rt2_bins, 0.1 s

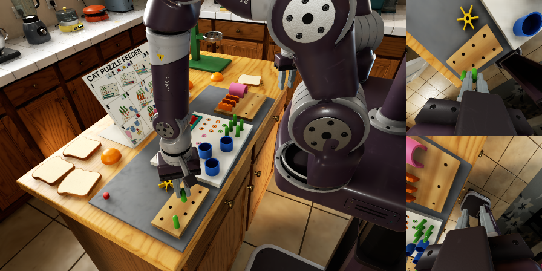R 240 -374 134, -1 0 -100, -78 -63 1, 27. L 334 231 116, 1 0 -100, -77 -64 -1, 13. Base. Camera 56 564 640, 41 -66 -63, -87 -48 -6

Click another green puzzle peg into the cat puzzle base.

0 128 128 128 128 128 128 182 131 111 132 128 128 128 255 128 128 128
